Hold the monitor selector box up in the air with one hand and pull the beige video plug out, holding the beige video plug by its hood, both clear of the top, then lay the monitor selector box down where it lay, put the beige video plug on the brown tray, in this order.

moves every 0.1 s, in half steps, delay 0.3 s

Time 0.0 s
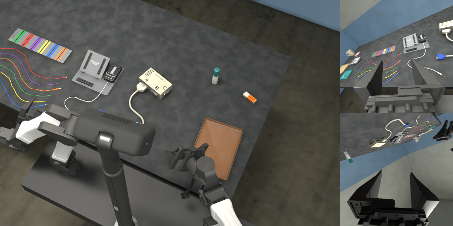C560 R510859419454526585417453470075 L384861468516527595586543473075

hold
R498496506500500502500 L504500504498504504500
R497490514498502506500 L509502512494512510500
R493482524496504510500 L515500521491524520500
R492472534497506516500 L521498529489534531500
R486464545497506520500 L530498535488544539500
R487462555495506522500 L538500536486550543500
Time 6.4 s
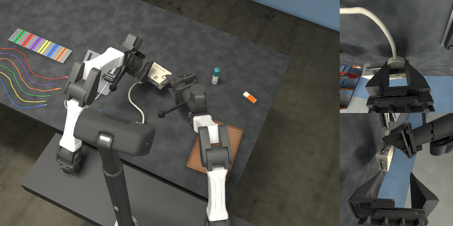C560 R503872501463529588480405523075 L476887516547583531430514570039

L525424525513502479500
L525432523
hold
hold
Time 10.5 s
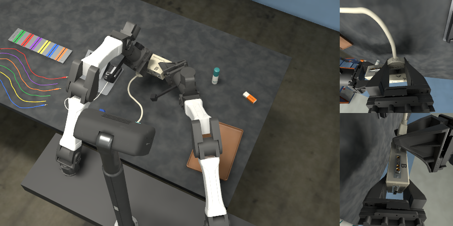C560 R499878526465529589476405521038 L475880515552584518435525572039

R458350502561488471500 L496460506475506529500
R420348510557450471500 L507462520479532519500
R427344517551452486500 L509484512484530511500
R455356520546474500500 L504502496
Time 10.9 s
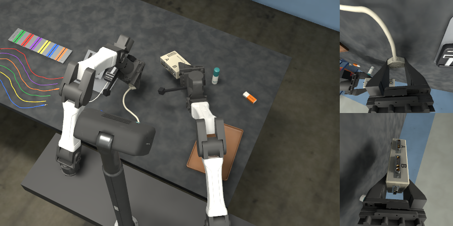C560 R516881528497530595486405530038 L469888507543589519422525558039

hold
hold
R493400516
hold
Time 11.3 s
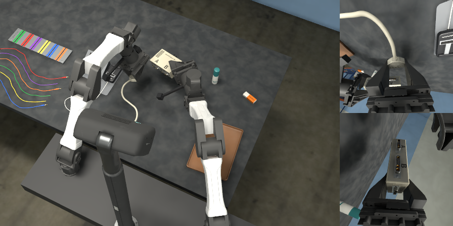C560 R507875527477522595466407513038 L469882510536593505429524566039

hold
hold
hold
hold
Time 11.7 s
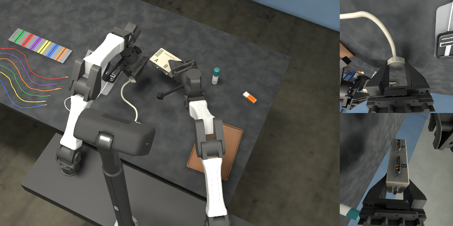C560 R506875527476521595466407513038 L469882510536593505429524566039

R477414513525496511500
R461430512519492515500
R444448511513490517500
R436460509509488520500
R440466509511488520500
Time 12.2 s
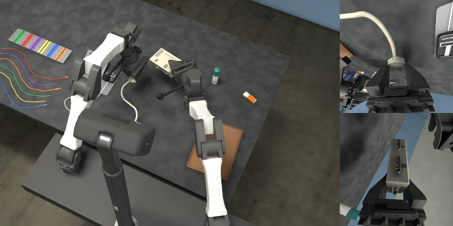C560 R506875527476522595467407513038 L469882510536593505429524566039

R451466512515490517500
R465466516519494515500
R477464519521498513500
R485462521518498509500
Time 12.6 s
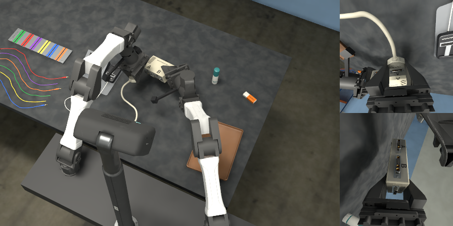C560 R497886525470531590471407522038 L469882510536593505429524566039

R487458521518500509500
R487440523
hold
R487432525522498509500
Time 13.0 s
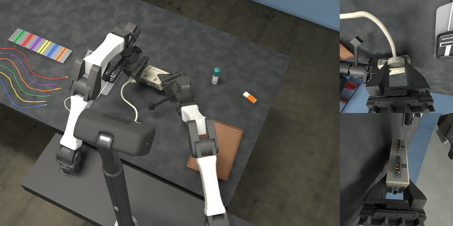C560 R495898523468538587471409529038 L469882510536593505429524566039

R487432523
hold
R487432521522498509520
hold
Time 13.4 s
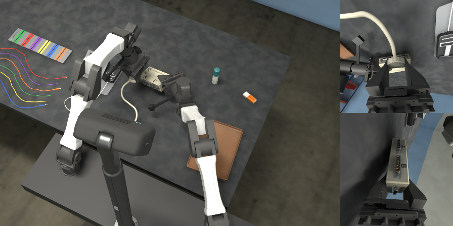C560 R495899524468537587471409529038 L469882510536593505429524566039

hold
R491440518518500507500
R493444516516500505517
R502460510502500500500
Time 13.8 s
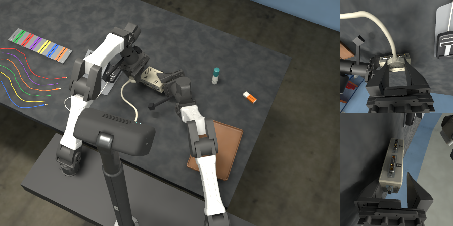C560 R494898524467536587472408527058 L469882510536593505429524566039

R514480499488500493500
R518490491479500487500
R526484491481502489500
R535494480479502489500
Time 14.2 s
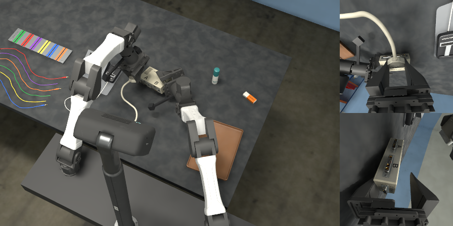C560 R495899524468538587471409529075 L469882510536593505429524566039

R541504472480502491500
R544506466482502493500
R544504462486502495500
R542486460490500496500
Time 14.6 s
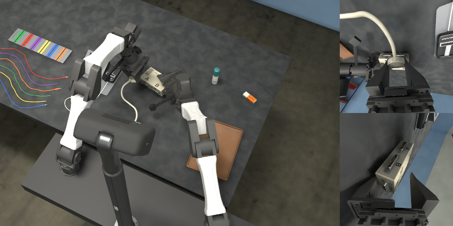C560 R498902520471553580464417542075 L469882510536593505429524566039

R542462456
R554430445496504498500
R567408431496508500500
R580410422498514500500
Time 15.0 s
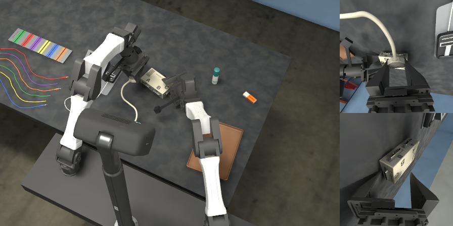C560 R503902514472559576462421548075 L469882510536593505429524566039

R592428420498520500500 L506502496498504500500
R600452413498526500500 L519502485500508498500
R606466411498528500500 L537504470502514498500
R610472411498528500500 L556506451504522496500
